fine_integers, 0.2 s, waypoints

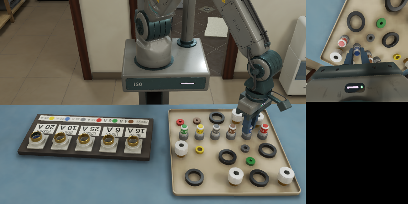R 474 288 48, 1 0 -100, 64 -77 1, 21. Base. Camera 1145 -11 710, -77 0 -64, 1 100 -1
47437,28827,4779,29513,10647,219,2060,0,0,0

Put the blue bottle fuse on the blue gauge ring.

47442,28745,6863,29515,10645,212,36,1,0,-4
